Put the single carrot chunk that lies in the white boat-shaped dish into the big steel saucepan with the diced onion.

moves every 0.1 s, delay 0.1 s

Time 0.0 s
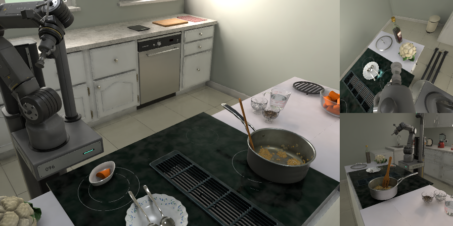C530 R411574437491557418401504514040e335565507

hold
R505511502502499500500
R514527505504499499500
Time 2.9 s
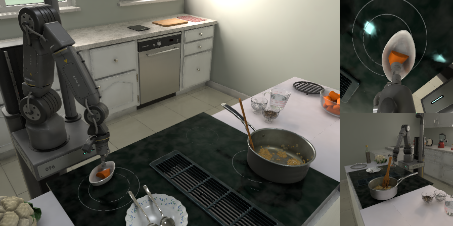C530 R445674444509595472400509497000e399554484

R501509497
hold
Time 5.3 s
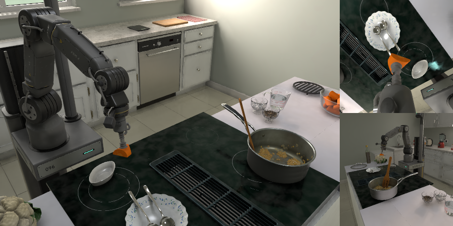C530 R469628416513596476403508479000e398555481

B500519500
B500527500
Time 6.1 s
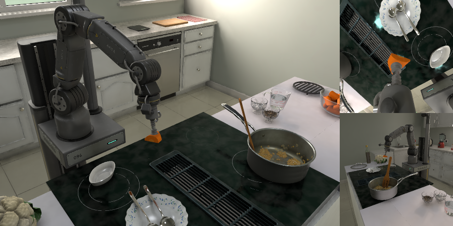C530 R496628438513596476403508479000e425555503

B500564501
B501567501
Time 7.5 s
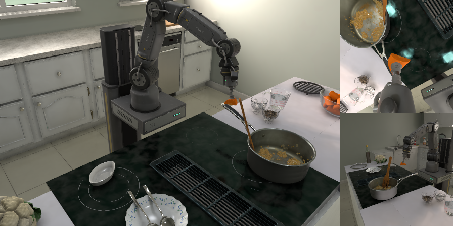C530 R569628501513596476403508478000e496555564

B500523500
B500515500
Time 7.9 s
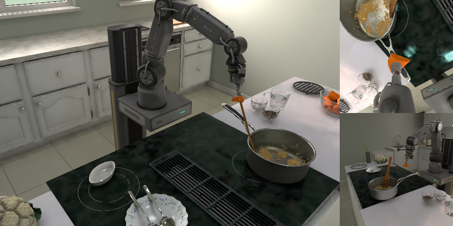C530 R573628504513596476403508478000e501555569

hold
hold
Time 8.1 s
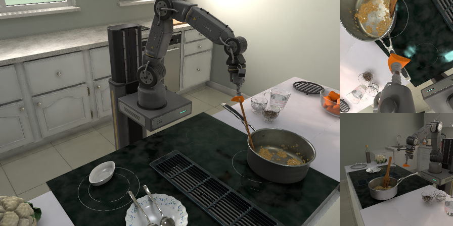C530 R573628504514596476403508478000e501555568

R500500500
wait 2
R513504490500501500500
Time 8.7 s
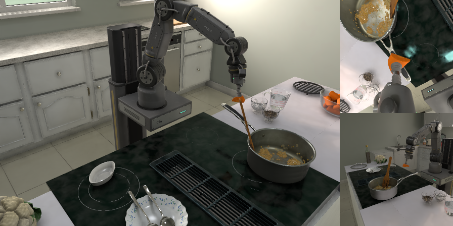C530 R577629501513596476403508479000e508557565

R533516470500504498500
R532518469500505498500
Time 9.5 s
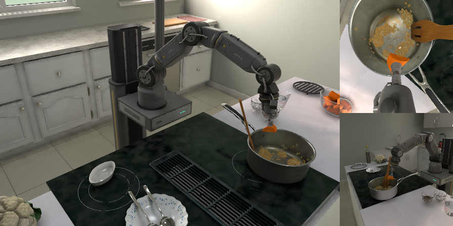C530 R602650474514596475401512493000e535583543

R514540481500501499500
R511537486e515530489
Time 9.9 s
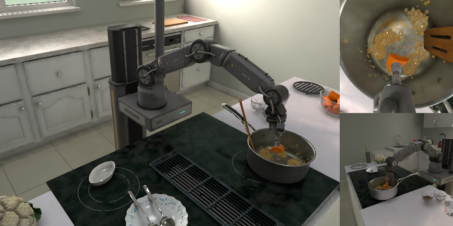C530 R608667467514596475401513494000e541596537

R502523496
R502517498
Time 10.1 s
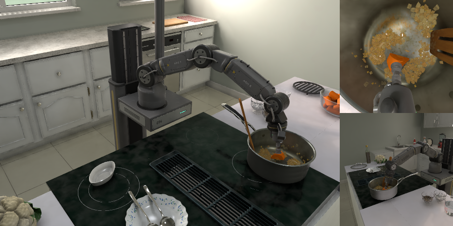C530 R609673465515596475401514494000e542600536

R501512499
hold
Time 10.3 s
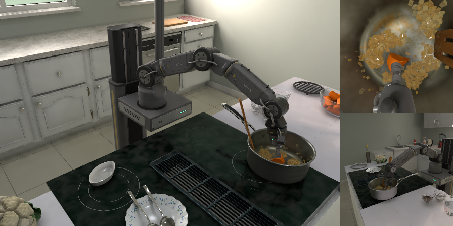C530 R609676465515596475401514494000e543601535

R500501500
hold
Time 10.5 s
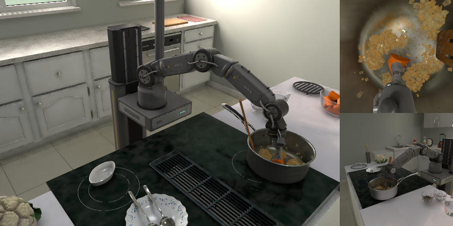C530 R609677465515596475401514494000e543601535

hold
R500501500500500500530
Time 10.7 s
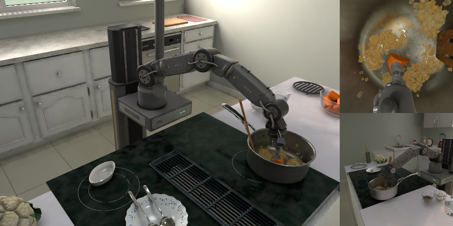C530 R609677465515596475401514494000e543601535

hold
hold
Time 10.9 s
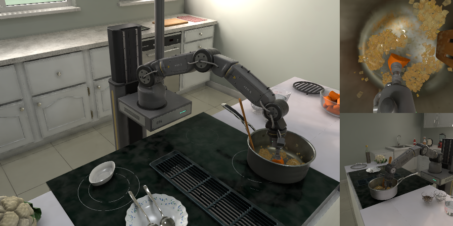C530 R609677465515596475401514495000e543601535

hold
hold
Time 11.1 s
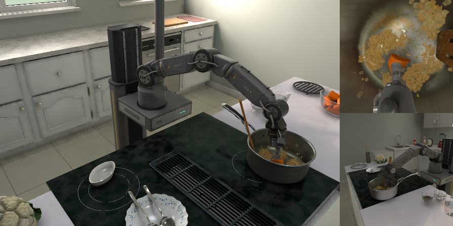C530 R609677465515596475401514495040e543601535

hold
R500497501
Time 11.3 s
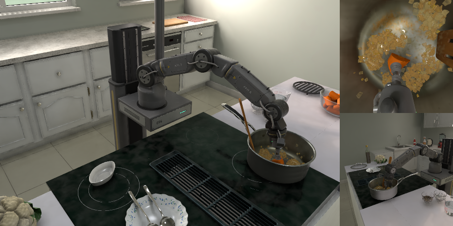C530 R609677465515596475401514494040e543601535

R499484502
R498469503
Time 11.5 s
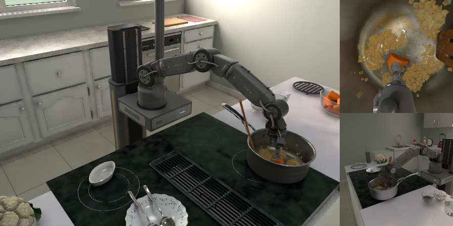C530 R609676465515596475401514494040e542600536

R497458504
R497453505
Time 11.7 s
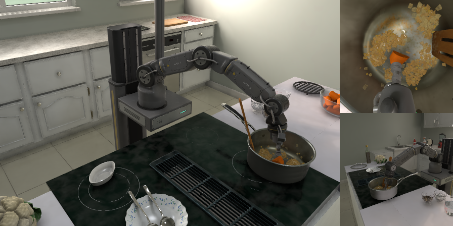C530 R609667466515596475401514494040e540595537

R497450504
R496450503
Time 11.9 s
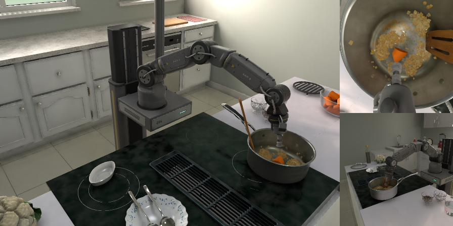C530 R608656467515596475401514494040e538590539

R496451503
R497452503
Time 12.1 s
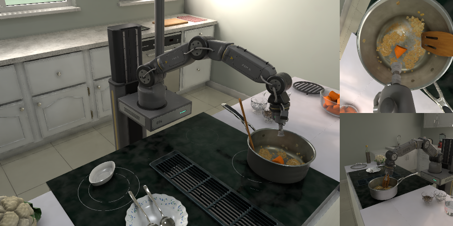C530 R607645468515596475401514494040e536587540

R498458503
R498467502
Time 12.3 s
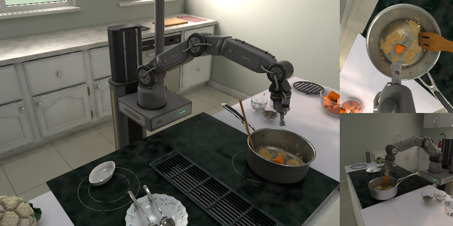C530 R607635468515596475401514494040e535585540

R499482501
R499494500
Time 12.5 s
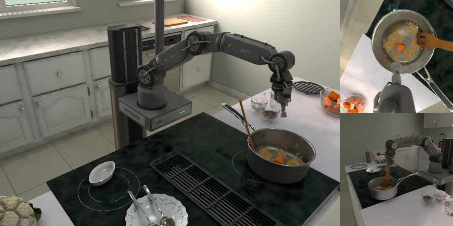C530 R606628469515596475401514494040e534584540

R500500499
hold
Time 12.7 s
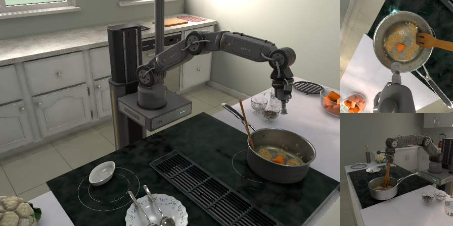C530 R606628469515596475401514494040e534585540

hold
hold
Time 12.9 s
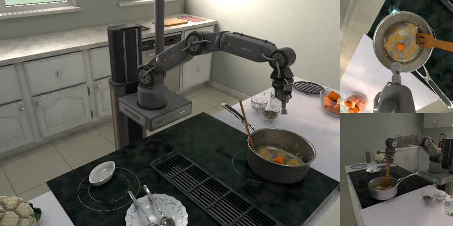C530 R606628469515596475401514494040e534585540

hold
hold
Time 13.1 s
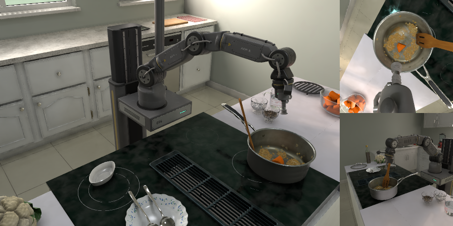C530 R606628469515596475401514494040e534585540

hold
hold
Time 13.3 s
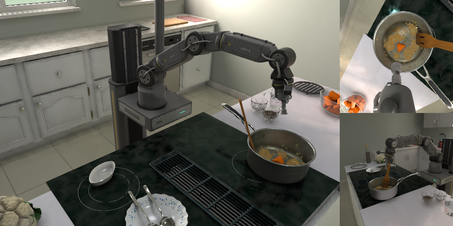C530 R606628469515596475401514494040e534585540

hold
hold
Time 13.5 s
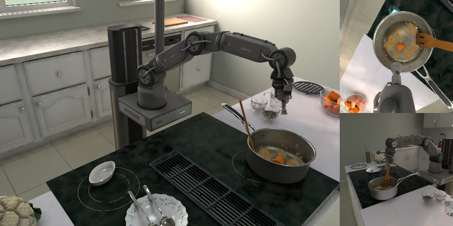C530 R606628469515596475401514494040e534585540

done
